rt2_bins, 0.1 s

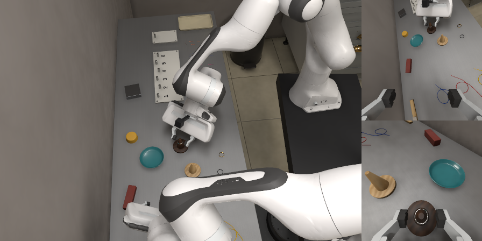R 600 -46 865, 40 71 -58, 87 -49 0, 42. L 620 295 1072, 16 -70 -70, -95 9 -31, 80. Camera 523 591 1944, 6 -56 -83, -100 -5 -4

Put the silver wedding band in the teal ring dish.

0 127 128 128 128 128 126 249 128 128 128 128 128 128 0
